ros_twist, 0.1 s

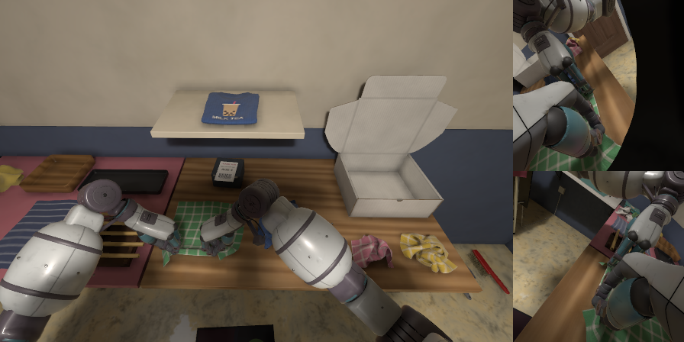R 522 111 838, 0 1 -100, 0 100 1, 0, tips 23 70 145, 30 79 155, 6 56 150. L 527 277 838, 1 -1 -100, 0 100 -1, 0, tips 23 -68 147, 30 -80 154, 7 -51 149. Base. Head 0 43. Camera 165 0 1504, 73 0 -68, 0 -100 0

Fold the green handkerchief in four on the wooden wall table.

right_twist: {linear: {x: 0.000, y: 0.000, z: 0.000}, angular: {x: 0.00, y: 0.00, z: 0.00}}
right_gripper: {position: 0.000}
right_thumb: {thumb_x: 0.000, thumb_y: 0.000, thumb_z: 0.000}
right_index: {index_x: 0.000, index_y: 0.000, index_z: 0.000}
right_middle: {middle_x: 0.000, middle_y: 0.000, middle_z: 0.000}
left_twist: {linear: {x: 0.000, y: 0.000, z: 0.000}, angular: {x: 0.00, y: 0.00, z: 0.00}}
left_gripper: {position: 0.000}
left_thumb: {thumb_x: 0.000, thumb_y: 0.000, thumb_z: 0.000}
left_index: {index_x: 0.000, index_y: 0.000, index_z: 0.000}
left_middle: {middle_x: 0.000, middle_y: 0.000, middle_z: 0.000}
cmd_vel: {linear: {x: 0.000, y: 0.000}, angular: {z: 0.00}}
head: {pan: 0.00, tilt: 0.00}
